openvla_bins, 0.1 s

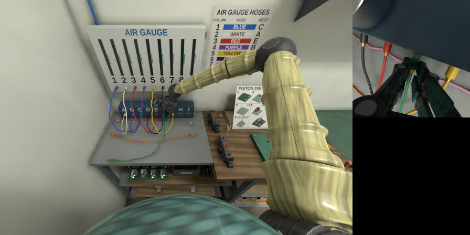R -82 -5 925, -33 68 66, 94 23 24, 13. Base. Camera 1564, 0 -72 -70

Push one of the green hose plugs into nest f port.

128 126 130 128 128 128 0 128 128 128
